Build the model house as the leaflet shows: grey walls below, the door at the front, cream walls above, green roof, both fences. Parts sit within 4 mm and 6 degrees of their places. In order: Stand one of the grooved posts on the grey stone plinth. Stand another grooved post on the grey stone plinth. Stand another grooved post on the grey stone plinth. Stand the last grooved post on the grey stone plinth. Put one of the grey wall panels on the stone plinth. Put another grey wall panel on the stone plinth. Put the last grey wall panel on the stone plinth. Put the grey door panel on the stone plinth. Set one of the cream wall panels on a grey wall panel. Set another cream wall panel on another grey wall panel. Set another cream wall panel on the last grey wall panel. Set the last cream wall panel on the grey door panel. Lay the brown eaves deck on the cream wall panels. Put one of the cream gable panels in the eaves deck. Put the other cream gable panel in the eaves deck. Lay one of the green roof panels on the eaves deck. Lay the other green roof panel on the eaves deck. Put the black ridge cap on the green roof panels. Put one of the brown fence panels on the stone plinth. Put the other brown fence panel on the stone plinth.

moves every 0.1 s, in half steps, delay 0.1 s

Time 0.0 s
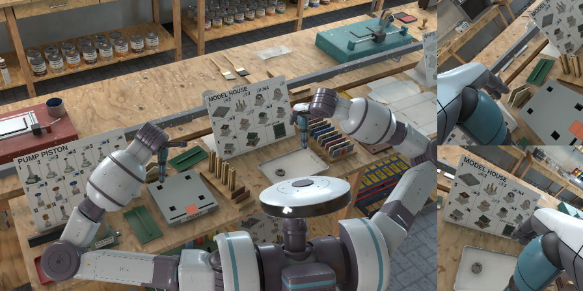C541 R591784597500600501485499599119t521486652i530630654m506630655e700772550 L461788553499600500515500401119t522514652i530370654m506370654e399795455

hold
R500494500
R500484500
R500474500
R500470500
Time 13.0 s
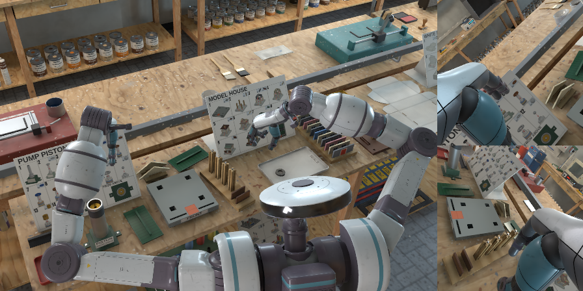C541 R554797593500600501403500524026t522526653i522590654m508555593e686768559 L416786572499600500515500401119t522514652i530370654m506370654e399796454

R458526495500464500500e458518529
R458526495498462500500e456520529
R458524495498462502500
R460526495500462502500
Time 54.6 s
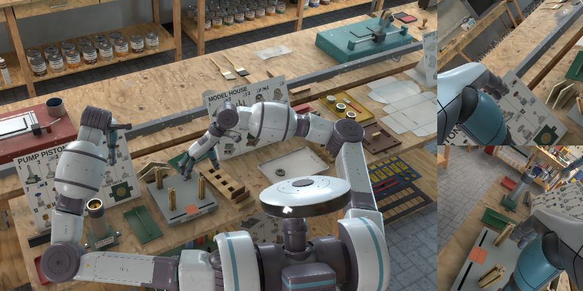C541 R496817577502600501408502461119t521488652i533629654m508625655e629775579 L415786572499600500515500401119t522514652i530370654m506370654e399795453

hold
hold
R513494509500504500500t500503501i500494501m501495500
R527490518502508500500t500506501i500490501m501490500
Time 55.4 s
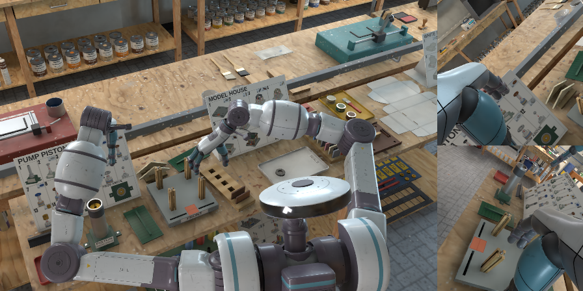C541 R509816585501600502404501473095t521499653i534613655m509614654e643774577 L416787572499600500515500401119t522514652i530370654m506370654e399796454

R590502556500526502500t500511500i500489500m500489500e595502479
R594508556500526502500t500511500i500489500m500489500e595506475
R594508556502526504500t500511500i500489500m500489500e594506471
R596510557502528502500t500510500i500489500m500489500e590508470
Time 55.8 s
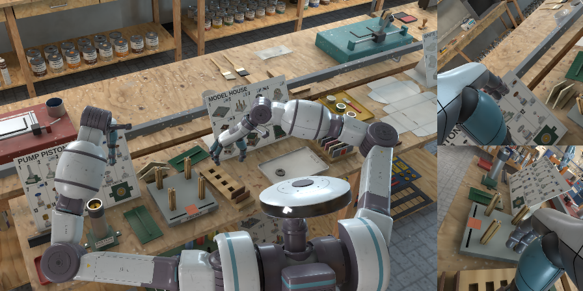C541 R529817596499600503400499492067t521512653i534599655m509600654e663775571 L415786572499600500515500401119t522514652i530370654m506370654e399796454

R594510558500528502500t500510500i500489500m500489500e584506466
R594510558500526502500t500510500i500489500m500489500e580506464
R594512556502526502500t500510500i500489500m500489500e576508463
R594512556502526502500t500510500i500489500m500489500e573508461
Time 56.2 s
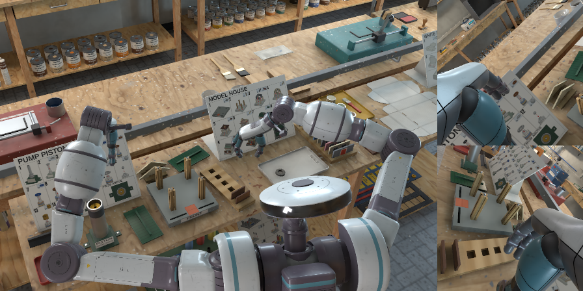C541 R549819608497600504401497512042t521524653i534586655m509586654e681777564 L415787572499600500515500401119t522514652i530370654m506370654e399796454

R594512558502526502500t500510500i500489500m500489500e563510462
R594510558502526502500t500511500m500489500e559510462
R594512558500528502500t500511500i500495500m500495500e556510462
R594512558502528504500i500498500m500499500e552510462
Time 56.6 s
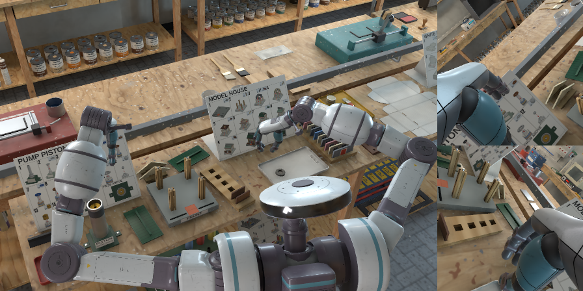C541 R570822621496600505405495531017t521537654i534575655m509574655e694779555 L415786572499600500515500401119t522514652i530370654m506370654e399796454

R594514556502526502500t501504498i500495499m500497499e551512460
R594514556502526502500t500501500i500498500m500498500e546510463
R592512558502526502500t500503500e540506465
R594514558502526502500t500506499i499499499m500499499e536508467
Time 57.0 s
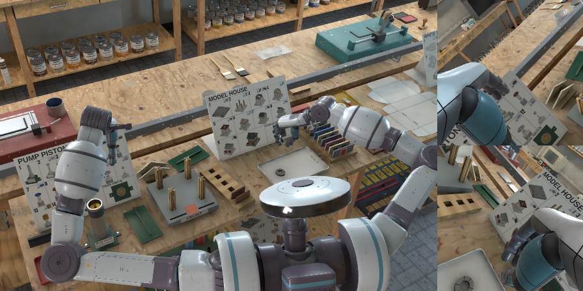C541 R590825633495600507413492549011t522541653i534572655m509572654e704781548 L416786572499600500515500401119t522514652i530370654m506370654e399795454

R594514556502528502500t500501500i500499500m499500500e536510467
R594516556502528504500i500501500m500500501e532512470 Le500504502
R592514556502526504500t500505498i500497499m500497499e526512474
R594510558502526502500t500500501i500501500m501500500e521506479
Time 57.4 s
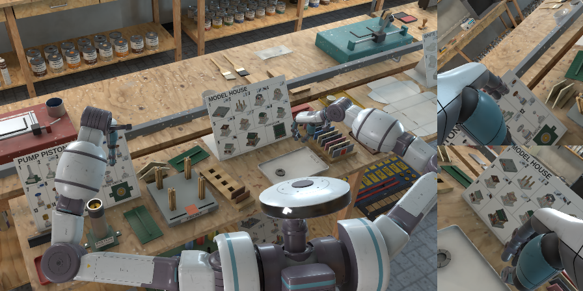C541 R610827645493599509425489565007t522544653i533571654m509571655e710783541 L415786572499600500515500401119t522514652i530370654m506370654e399796454

R594520556502528502500t500503499i500499500m500498499e519508481
R592516558504528502500t501507498i499497499m500497498e519506479
R592518556504526502500t500499501i500501501m500501501e515508483
R592520556502526502500e511508487
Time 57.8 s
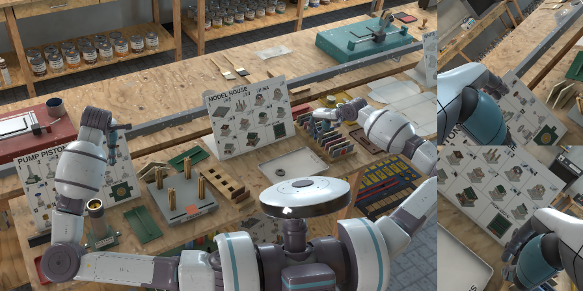C541 R630831657494599511439487578000t522549651i533569654m509569653e714785537 L415786572499600500515500401119t522514652i530370654m506370654e399796454

R584522548502524502500t499495502i501503501e509508489
R569520543502520502500e506510494
R553520534502516502500m500501500e502506498
R540522525502512500500
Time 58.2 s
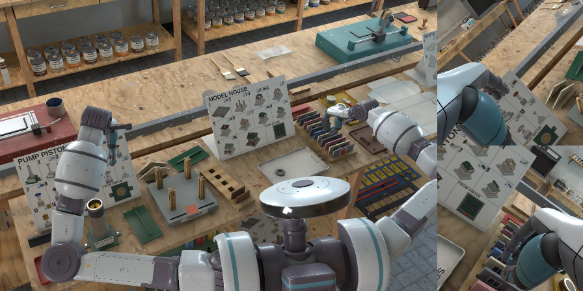C541 R645836666493599513452486586007t521544653i534572655m509572655e715787536 L416786572499600500515500401119t522514652i530370654m506370654e399796454

R521518513
R506516504
R500508500
hold
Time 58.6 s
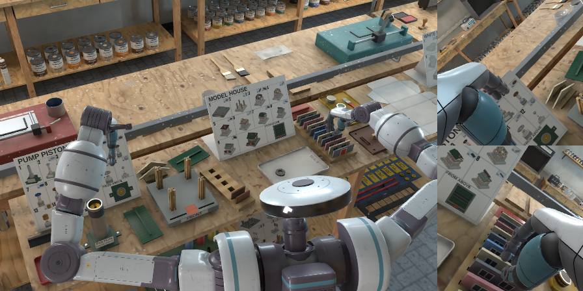C541 R648839667494599514454485587007t521545653i534572655m509572655e715788536 L415787572499600500515500401119t522514652i530370654m506370654e399795453

hold
hold
R502510498
R504522496498502500500
R504530496
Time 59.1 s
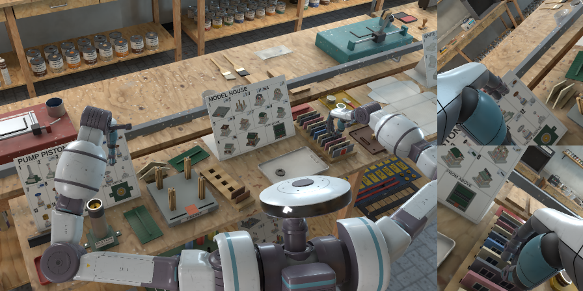C541 R649841667494599513454486588007t521545653i534572655m509572655e716789536 L415786572499600500515500401119t522514652i530370654m506370654e399795453

R502528498
R500522498
R500514498
hold
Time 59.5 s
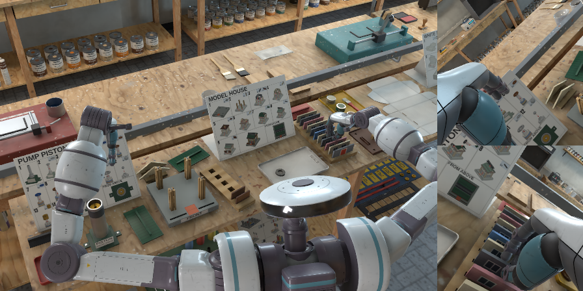C541 R649845666494599513455486588007t521545653i534572655m509572655e716790535 L415786572499600500515500401119t522514652i530370654m506370654e399795453

hold
hold
Rt500504500i500497500m500496500
Rt500505500i500495500m500495500
Rt500505500i500495500m500494500
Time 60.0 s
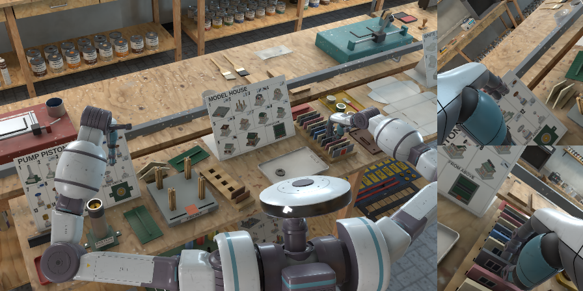C541 R649846666494599513455486588005t521546654i534571655m509571655e716790535 L415786572499600500515500401119t522514652i530370654m506370654e399795453

Rt500502499i500499499m500499499
Rt501507497i499498499m499497498
Rt501513496i499496498m499495497
Rt502515495i498494498m499494497
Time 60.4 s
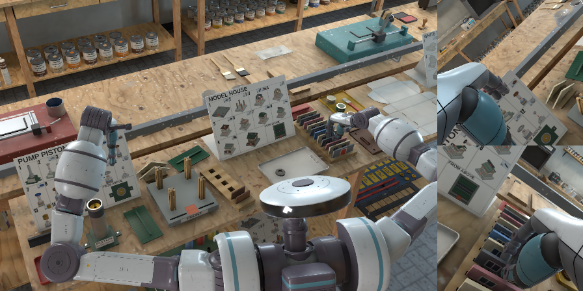C541 R649846666494599513455486588003t521547653i534570655m509569655e716790535 L415786572499600500515500401119t522514652i530370654m506370654e399795453

hold
Rm499493497
Rt501513496
hold
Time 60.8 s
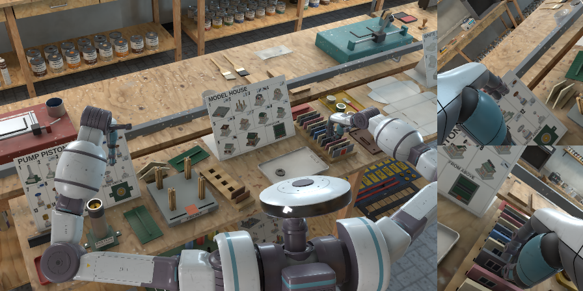C541 R649846666494599513455486588001t521548653i533569655m509569655e716790535 L415786572499600500515500401119t522514652i530370654m506370654e399795453

hold
R500496500
R500492500
R500488500
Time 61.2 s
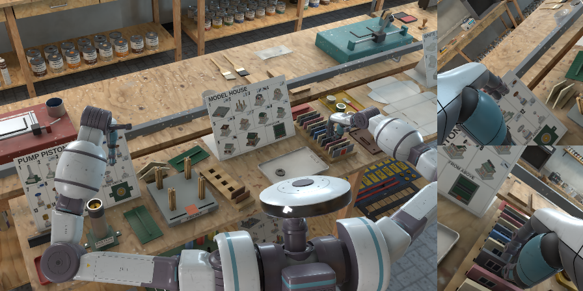C541 R649845666494599513455486588001t521548653i533569655m508569655e716790535 L415786572499600500515500401119t522514652i530370654m506370654e399795453

R500486500
R500480500
R498476500
R488470495500496500500
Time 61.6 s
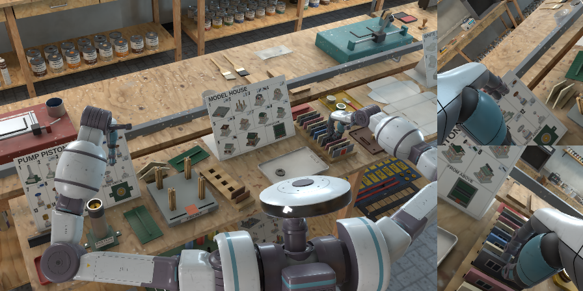C541 R649841666494599513455486588001t521548653i533569655m508569655e716789535 L415786572499600500515500401119t522514652i530370654m506370654e399795453

R473464488500492498500e496480504
R454462477498488498500
R438460468498486500500
R421464461500482500500
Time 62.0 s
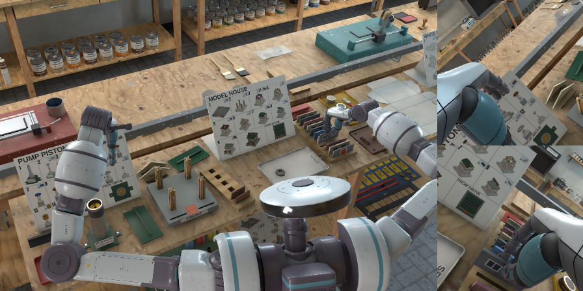C541 R640833662494599512448487584001t521548653i533569655m508569655e715786536 L415787572499600500515500401119t522514652i530370654m506370654e399796454

R413466456500478500500e489488513
R407470454498476500500e483486519
R404472453498476500500e483488517
R402474453498476500500e480488523
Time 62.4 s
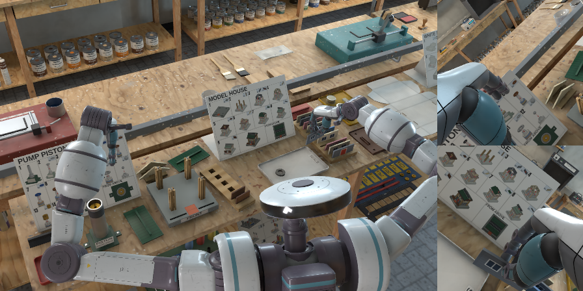C541 R620827652493599511434487574001t521548653i533569655m508569655e712784539 L416787572499600500515500401119t522514652i530370654m506370654e399796454

R404474453498476500500e476488526 Le500500498
R404480453498476500500e474492528
R403474455498476502500e470488528
R404482453498476500500e466492532
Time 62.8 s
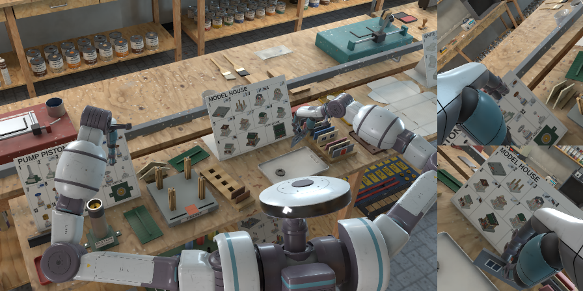C541 R600822642491599509423488562001t521548653i533569655m508569655e707781545 L416787572499600500515500401119t522514652i530370654m506370654e399796454

R402478453498476500500e464492533
R404482453498476500500e460492535
R402482453498476500500e458490535
R404482453500476500500e454490535
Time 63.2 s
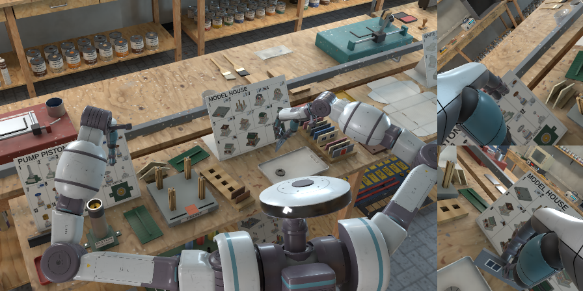C541 R579818632490599506413489548001t521548653i533569655m508569655e698779552 L415786572499600500515500401119t522514652i530370654m506370654e399796454

R402482453500476502500e450492538
R402482453500476502500e446492538
R402484453498476500500e443494540
R404484453498476500500e438492536
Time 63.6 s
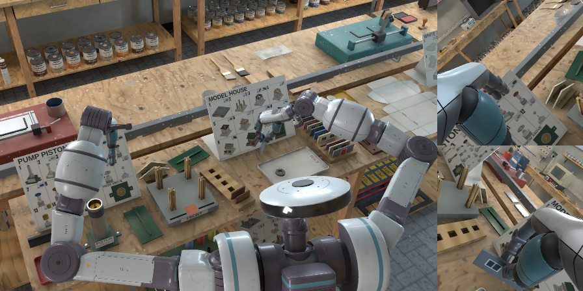C541 R558814622489599505406489531001t521548653i533569655m508569655e687777560 L416786572499600500515500401119t522514652i530370654m506370654e399796454

R404484453498476500500e434490537
R402480453500476500500e430492537
R402482453500476500500e426494535
R402486453500476502500e424496533
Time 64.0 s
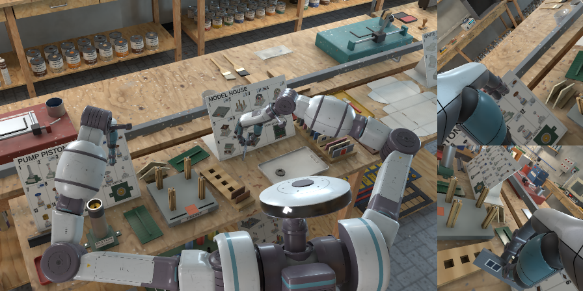C541 R537810612490599502402489514001t521548653i533569655m508569655e672775568 L415786572499600500515500401119t522514652i530370654m506370654e399796454

R402486453500476502500e424494529
R402486453500476500500t500512496m500494497e416496530
R402484453500476500500e412496526
R402488453500476500500e409498524
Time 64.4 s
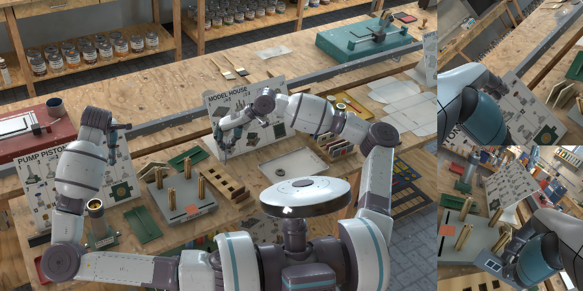C541 R516807602489599500401489496001t521548653i533569655m509569655e654774574 L415786572499600500515500401119t522514652i530370654m506370654e399796454

R402488453500476502500e409498520
R402488453500476502500e405500517
R402488453500476500500e401500513
R402492451500476500500e396502509
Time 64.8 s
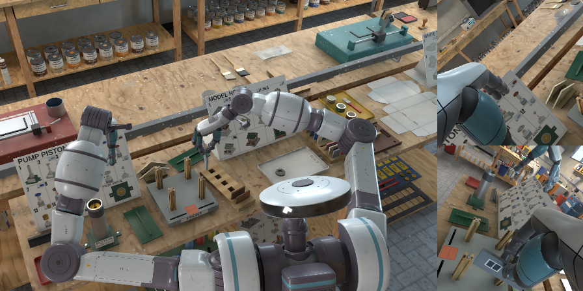C541 R495805592490599498403489479001t521548653i533569655m509569655e633773578 L416786572499600500515500401119t522514652i530370654m506370654e399796454

R400494451500476500500e396502503
R400496453500478502500e394504499
R402500453500478502500e393510495 Le500500500
R413508458500480500500e403510491
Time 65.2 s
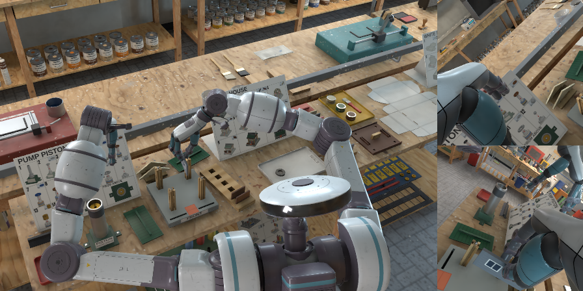C541 R474804582490599496408489462001t521548653i533569655m509569655e611774578 L415786572499600500515500401119t522514652i530370654m506370654e399795453

R425512465500482500500
R446516474500486502500
R465526480500492502500
R483522491502496502500
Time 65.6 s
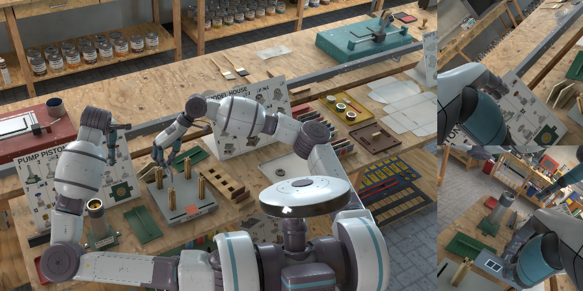C541 R462808575490599495413489453001t521548653i533569655m509569655e596778576 L415787572499600500515500401119t522514652i530370654m506370654e399795453

R494516498
R500508500500500500500
hold
hold
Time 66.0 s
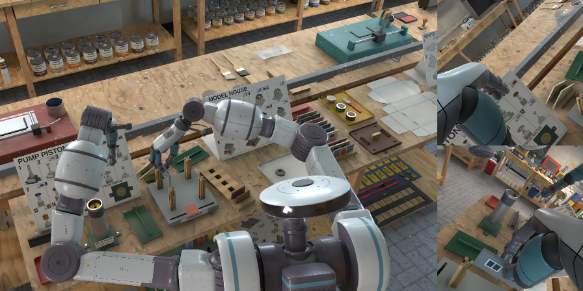C541 R461810575490599495413489452001t521548653i533569655m509569655e596779576 L416786572499600500515500401119t522514652i530370654m506370654e399795453

R500504500
R500508500502498498500
R500508500
R498506498500500498500
